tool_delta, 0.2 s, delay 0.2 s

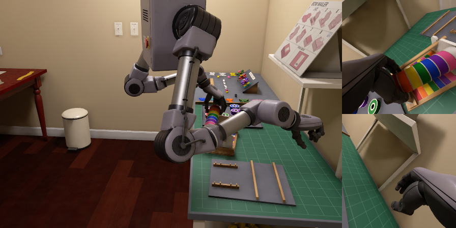R 464 453 871, 41 91 9, 80 -41 44, 30, tips 15 24 124, 22 69 125, 5 69 126, -11 40 66, -27 38 59. L 223 544 1379, 0 100 -3, -96 0 28, 53, tips 14 -12 124, 23 -80 126, 5 -80 126, -11 -40 60, -27 -38 54. Base. Camera 670, 0 38 93, 100 0 0

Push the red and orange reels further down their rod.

R499500500t500500501i500500500r500500499l500500500 L515500515499507500485t502490499i500504500m500505499r500499497l500499497 B500500500
